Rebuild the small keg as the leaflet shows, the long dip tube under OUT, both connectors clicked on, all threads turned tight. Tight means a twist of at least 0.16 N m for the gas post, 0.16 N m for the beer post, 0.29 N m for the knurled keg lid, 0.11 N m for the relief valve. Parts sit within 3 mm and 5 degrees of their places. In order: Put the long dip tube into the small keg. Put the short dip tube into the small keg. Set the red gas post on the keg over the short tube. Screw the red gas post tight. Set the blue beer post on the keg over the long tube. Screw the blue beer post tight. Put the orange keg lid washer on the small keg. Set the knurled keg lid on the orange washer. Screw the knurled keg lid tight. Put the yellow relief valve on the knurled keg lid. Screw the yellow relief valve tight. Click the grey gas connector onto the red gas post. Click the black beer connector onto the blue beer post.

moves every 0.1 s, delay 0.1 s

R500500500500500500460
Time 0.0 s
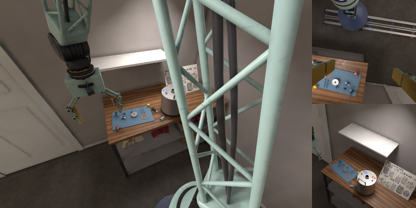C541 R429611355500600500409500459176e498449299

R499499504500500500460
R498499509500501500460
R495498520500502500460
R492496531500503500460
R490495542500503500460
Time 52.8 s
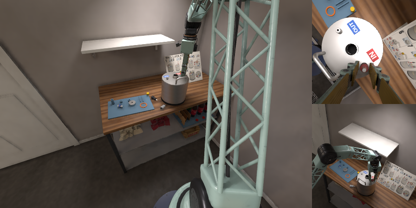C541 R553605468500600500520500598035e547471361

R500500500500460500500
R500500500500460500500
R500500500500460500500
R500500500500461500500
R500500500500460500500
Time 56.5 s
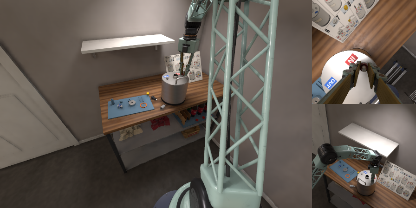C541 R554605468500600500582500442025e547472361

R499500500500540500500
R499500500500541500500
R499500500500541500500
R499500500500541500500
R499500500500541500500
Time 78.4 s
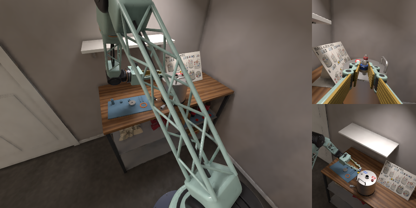C541 R511600451591513540540504409025e473490360

R515507504501500490500
R506506501501500495500
R503505500
hold
hold
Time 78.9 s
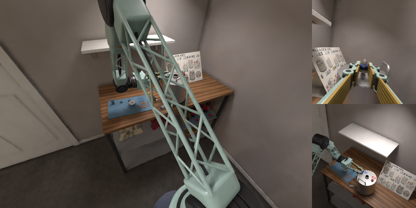C541 R517603453591500541541500409025e472500370

hold
R500501500
R500502500
R500504500
R500505500
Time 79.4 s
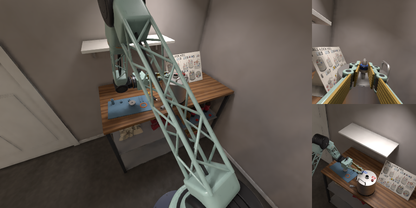C541 R517603453591501541541500409025e472500370

R500505500
R500505500
R500505500
R500505500
R500504500
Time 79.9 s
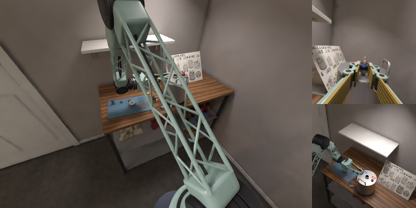C541 R517606453591500541541500409025e471502371

R500504500
R500504500
R500504500
R500503500
R500500500
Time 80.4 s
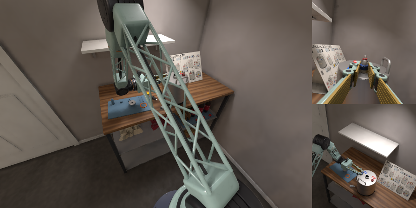C541 R517608453591500541541500409025e470504372

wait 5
R500500500500500500514
hold
hold
hold
hold
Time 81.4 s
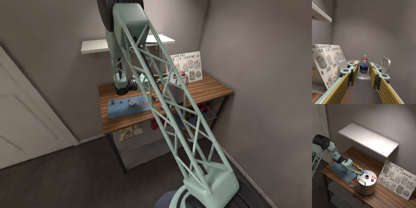C541 R517608453591500541541500409040e470503372

hold
R500499500499500501500
R500498500498500503500
R501496500496500508500
R502495500493500517500
R502493500490500524500
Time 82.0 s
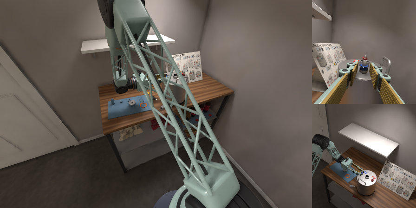C541 R517607453591506540541499409040e472500369

R502493500488500528500
R501495501487499529500
R502496501487499531500
R502497501486500532500
R503497501486500532500
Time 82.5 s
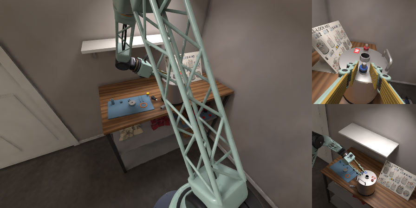C541 R518605453578553534540499409040e492475353

R503499502487499532500
R503499502488499531500
R503500503488500529500
R503501502488500528500
R504502502488500528500
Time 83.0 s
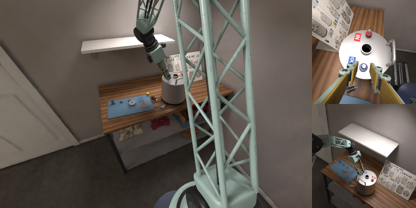C541 R519604454540590517541499409040e515463345

R504501502490500526500
R503502502492500522500
R502502500494500515483
R501502500496500508500
hold
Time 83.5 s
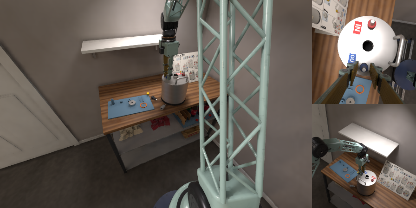C541 R520604455502600501541500409040e531464350

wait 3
R500500500500500500495
hold
hold
R500500500500517500500
R501500500500534500500
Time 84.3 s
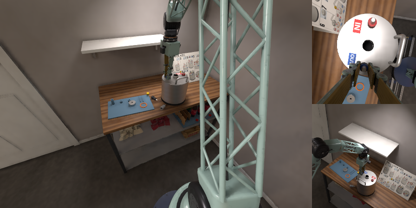C541 R520605455500600500541500409026e532465351

R500500500500541500500
R500500500500541500500
R500500500500540500500
R500500500500540500500
R500500500500540500500
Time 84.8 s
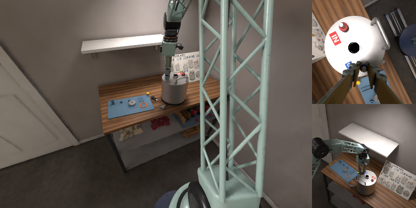C541 R520605455500600500472500404026e532465351

R500500500500540500500
R500500500500541500500
R500500501500541500500
R500500501500540500500
R500500501500540500500
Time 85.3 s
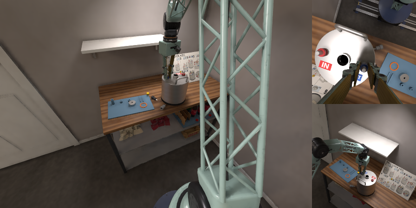C541 R520605454500600500413500451026e532465351

R500500501500540500500
R500500501500540501500
R501500501500540501500
R501500501500541500500
R501500501500541500500
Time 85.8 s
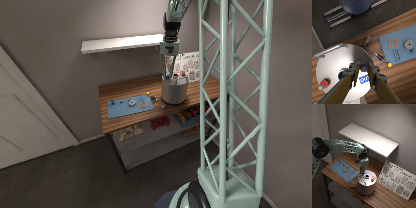C541 R520605454499600500403500524026e532465351

R501500501500540500500
R501499500500540500500
R501499500500540500500
R501499500500541500500
R501499500500541500500
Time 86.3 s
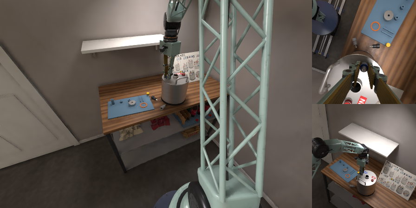C541 R520605455499600500446500584026e532465351

R501499500500540499500
R501499500500540499500
R501499500500540500500
R501499500500540500500
R501499500500541500500
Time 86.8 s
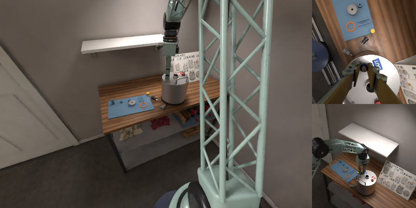C541 R520605455500600500527500596026e532465351

R501499500500541500500
R501499500500540500500
R501499500499540500500
R501499500500539500500
R501500500500527500500
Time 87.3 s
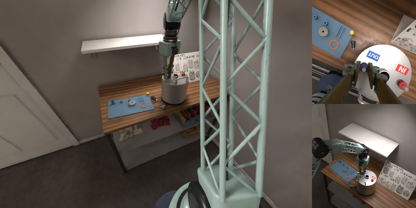C541 R520605455500600500582500557025e532465351

R501500500500511500510
hold
hold
hold
R500500500500498500500
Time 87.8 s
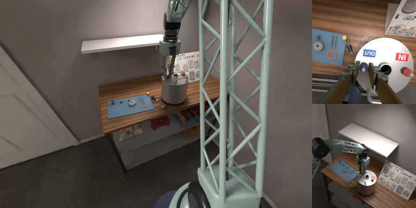C541 R521605455500600500594500535036e532465351

R499500500500486500500
R499500500500470500500
R500500500500462500500
R500500500500460500500
R500500500500460500500
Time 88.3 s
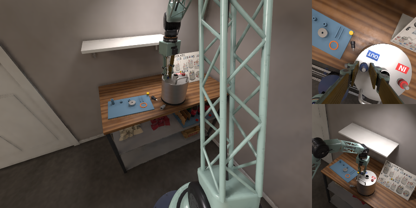C541 R520605455500600500574500567036e532465351

R500500500500460500500
R500500500500460500500
R500500500500460500500
R500500500500460500500
R500500500500460500500
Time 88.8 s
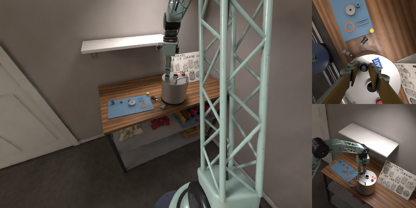C541 R520605455500600500508500600036e532465351

R500500500500460500500
R500500500500460500500
R500500500500460500500
R500500500500460500500
R500500500500460500500
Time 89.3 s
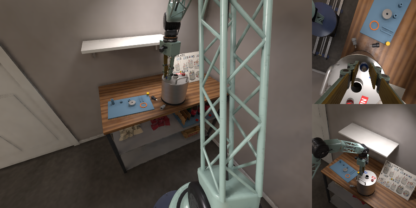C541 R520605455500600500437500578036e532465351

R500500500500461500500
R500500500500461500500
R500500500500460500500
R500500500500460500500
R500500500500460500500
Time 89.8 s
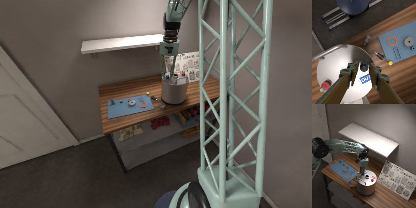C541 R520605455500600500401500514036e532465351

R500500500500460500500
R500500500500460500500
R500500500500460500500
R500500500500460500500
R500500500500460500500
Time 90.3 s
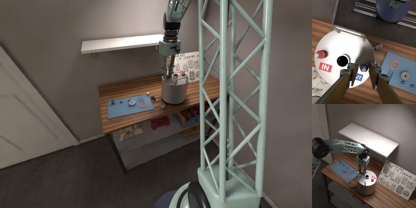C541 R520605455500600500418500442036e532465351

R500500500500461500500
R500500500500461500500
R500500500500460500500
R500500500500460500500
R500500500500460500500
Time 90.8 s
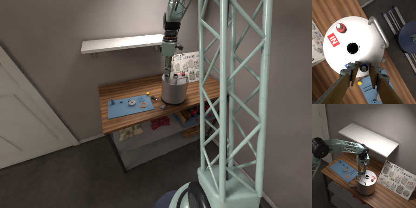C541 R520605455500600500480500402036e532465351

R500500500500460501500
R500500500500460501500
R501500500500460500500
R500500500501460500500
R500500500501461500500
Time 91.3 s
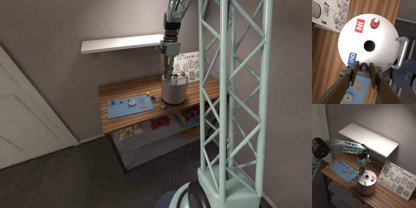C541 R521605455500600500559500419036e532465351

R500499500500461500500
R500500500500468500487
R500500500500483500500
hold
hold
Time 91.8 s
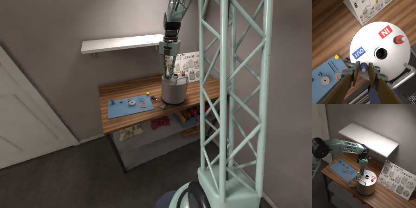C541 R520605455500600500592500460026e532465351

hold
R500500500500501500496
hold
R500500500500500500500
hold
R501500500500502500500
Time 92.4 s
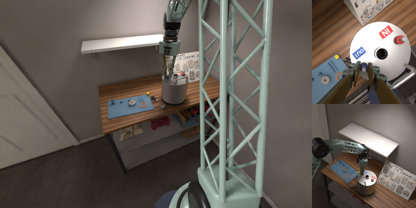C541 R520605455500600500591500459025e532465351

R501500500500515500500
R500500500500531500500
R500500500500539500500
R500500500500540500500
R500500500500540500500
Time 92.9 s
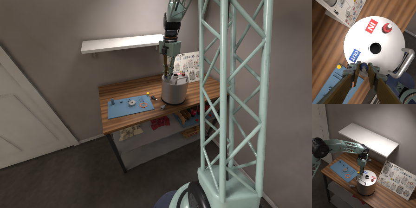C541 R520605455500600500564500423025e532465351

R500500500500540500500
R500500500500540500500
R500500500500540500500
R500500500500540500500
R500500500500539500500
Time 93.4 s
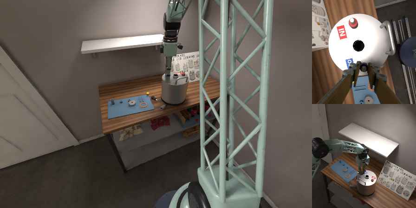C541 R520605455500600500486500401025e532465351

R500500500499540500500
R500500500500540500500
R500499500500540500500
R500499500500540500500
R500499500500540500500
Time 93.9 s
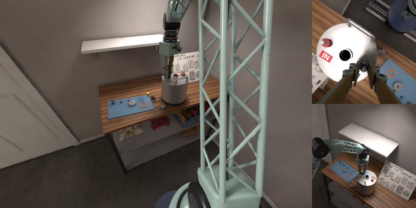C541 R520605454500600500427500431025e532465351

R500499500500540500500
R501499500500540501500
R501499500500540501500
R500499500500540500500
R500499500499539500500
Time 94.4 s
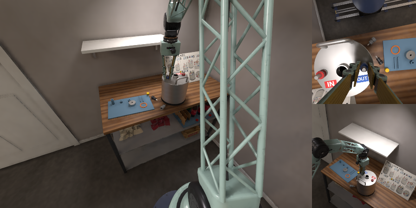C541 R520605454500600500400500500025e532465351

R500499500500540500500
R501499500500540500500
R501499500500540500500
R501499500500540500500
R500499500500540500500
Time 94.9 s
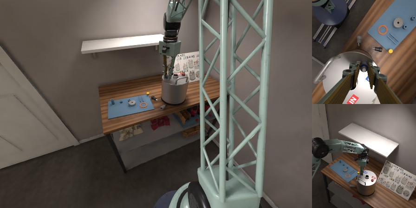C541 R520605454500600500427500569025e532465351

R501499500500540500500
R501499500500540500500
R501499500500540500500
R501499500500540500500
R501499500500540500500
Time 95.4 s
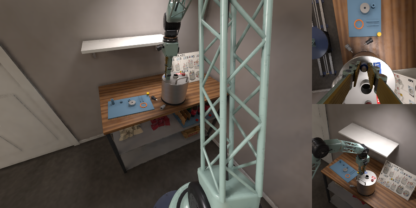C541 R520605454500600500502500600025e532465351

R501499500500540500500
R501499500500540500500
R501499500500540500500
R501499500500540500500
R501499500500540500500
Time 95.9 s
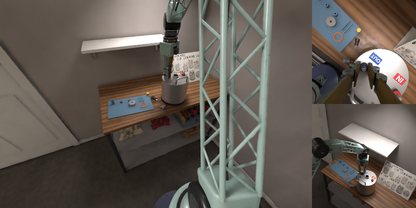C541 R520605455500600500564500577025e532465351

R501499500500539500500
R501499500500530500500
R501500500500515500500
R501500500500504500510
hold
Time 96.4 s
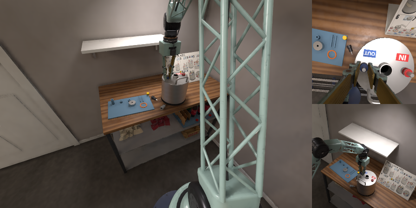C541 R520605455500600500594500535025e532465351

hold
hold
hold
hold
R499500500500491500500
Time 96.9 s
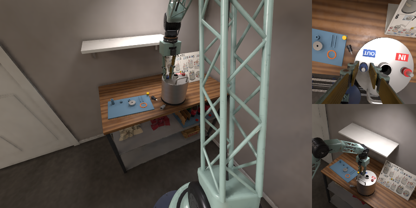C541 R521605455500600500593500536036e532465351

R499500500500475500500
R500500500500463500500
R500500500500460500500
R500500500500460500500
R500500500500460500500
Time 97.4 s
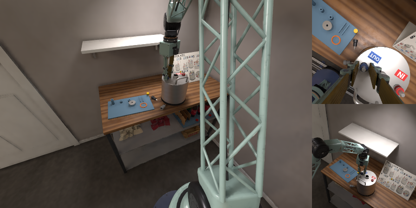C541 R520605455500600500561500579036e532465351

R500500500500460500500
R500500500500460500500
R500500500500460500500
R500500500500460500500
R500500500500460500500
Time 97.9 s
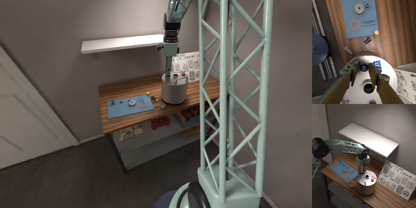C541 R520605455499600500490500599036e532465351

R500500500500460500500
R500500500500460500500
R500500500500460500500
R500500500500461500500
R500500500500461500500
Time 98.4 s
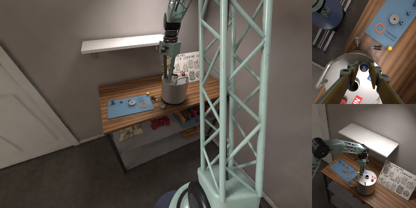C541 R520605455500600500424500565036e532465351

R500500500500460500500
R500500500501460500500
R500500500501460500500
R500500500500460500500
R500500500500460500500
